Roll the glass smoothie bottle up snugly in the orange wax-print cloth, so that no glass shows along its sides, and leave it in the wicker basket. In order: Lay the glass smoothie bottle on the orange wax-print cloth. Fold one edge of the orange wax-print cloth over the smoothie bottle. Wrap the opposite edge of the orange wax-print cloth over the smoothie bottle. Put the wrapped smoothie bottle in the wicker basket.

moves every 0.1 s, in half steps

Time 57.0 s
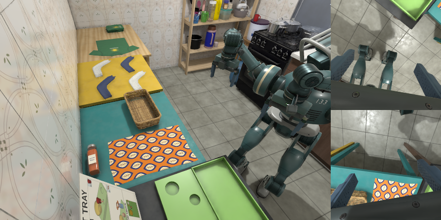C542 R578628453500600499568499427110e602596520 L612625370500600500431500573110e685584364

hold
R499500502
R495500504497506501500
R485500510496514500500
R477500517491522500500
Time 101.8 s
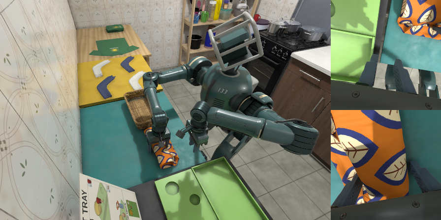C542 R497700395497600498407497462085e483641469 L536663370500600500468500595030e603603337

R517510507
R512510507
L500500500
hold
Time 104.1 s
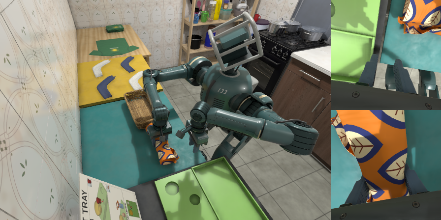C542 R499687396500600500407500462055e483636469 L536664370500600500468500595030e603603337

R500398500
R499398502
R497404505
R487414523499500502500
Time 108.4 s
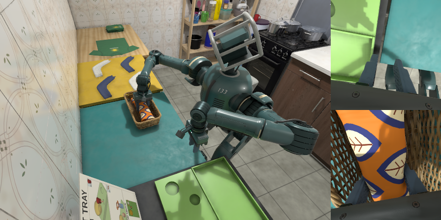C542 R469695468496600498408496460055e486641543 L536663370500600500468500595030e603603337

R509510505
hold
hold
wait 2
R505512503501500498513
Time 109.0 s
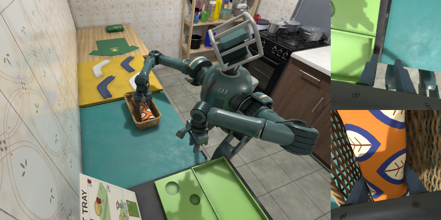C542 R470695468499600499408499460055e486641542 L536664370500600500468500595030e603603337

hold
hold
hold
R500488500
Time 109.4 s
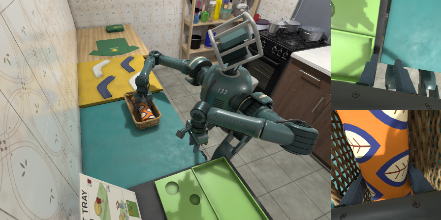C542 R470697468500600500408500460068e486642542 L536664370500600500468500595030e603603337

R497454501
R498420499
R500402500e498464492
R500396500e497460489
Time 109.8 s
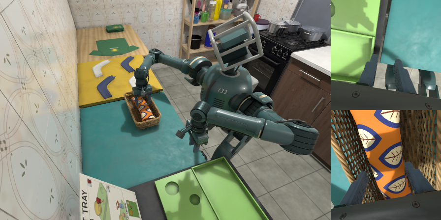C542 R470682468500600500408500460068e486637542 L536663370500600500468500595030e603603337

R498392499
R500406500
R500448500
R500486500
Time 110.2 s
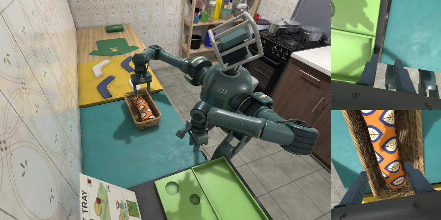C542 R470663468500600499408500460068e485631539 L536664370500600500468500595030e603603337

hold
hold
hold
hold
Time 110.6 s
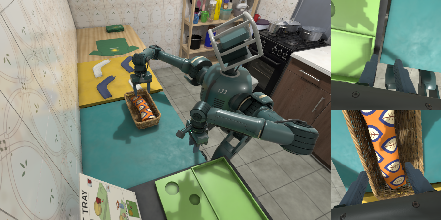C542 R470663468500600500408500460068e485631539 L536664370500600500468500595030e603603337

hold
hold
hold
hold
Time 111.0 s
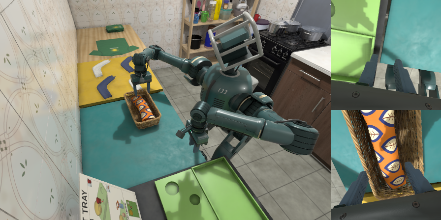C542 R470663468500600500408500460068e485631539 L536663370500600500468500595030e603603337

done
